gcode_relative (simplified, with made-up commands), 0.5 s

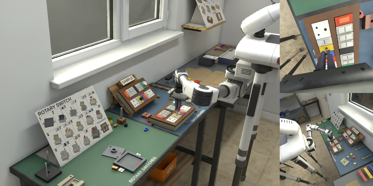R 551 63 99, 0 0 -100, 100 -7 0, 6. Base. Camera -41 1643 971, 44 -80 -42, -87 -49 3

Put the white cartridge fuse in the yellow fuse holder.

G91 G1 X0.1 Y0.0 Z-18.6 A0.0 B0.0 C0.0 S0.0
